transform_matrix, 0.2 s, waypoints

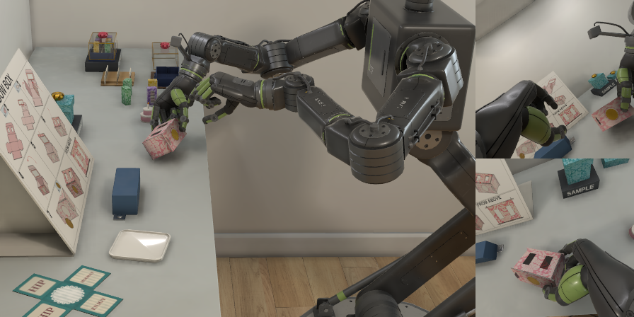R 568 -19 874, -9 76 -64, 83 -30 -48, 32, tips 15 20 124, 15 89 126, 6 45 63, -10 43 56, -22 42 51. L 509 127 980, 67 -20 -71, -69 20 -70, 20, tips 15 -22 125, 15 -71 126, 6 -44 75, -10 -40 66, -21 -39 60. Base. Camera 570 1713 1576, -8 -91 -41, -100 8 4
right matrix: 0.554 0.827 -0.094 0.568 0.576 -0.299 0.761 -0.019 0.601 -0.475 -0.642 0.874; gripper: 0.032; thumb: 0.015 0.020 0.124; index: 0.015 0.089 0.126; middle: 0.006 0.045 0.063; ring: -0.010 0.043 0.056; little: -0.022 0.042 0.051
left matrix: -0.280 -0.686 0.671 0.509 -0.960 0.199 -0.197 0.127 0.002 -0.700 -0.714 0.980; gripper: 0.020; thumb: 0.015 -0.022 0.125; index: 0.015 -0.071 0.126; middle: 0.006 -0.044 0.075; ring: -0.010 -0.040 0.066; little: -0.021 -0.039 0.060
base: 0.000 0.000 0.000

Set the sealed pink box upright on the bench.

right matrix: 0.434 0.901 -0.017 0.564 0.614 -0.282 0.737 -0.019 0.659 -0.330 -0.676 0.869; gripper: 0.017; thumb: 0.015 0.029 0.123; index: 0.016 0.079 0.126; middle: 0.006 0.044 0.063; little: -0.021 0.042 0.051
left matrix: -0.280 -0.688 0.669 0.510 -0.960 0.200 -0.196 0.127 0.001 -0.697 -0.717 0.980; middle: 0.006 -0.044 0.074
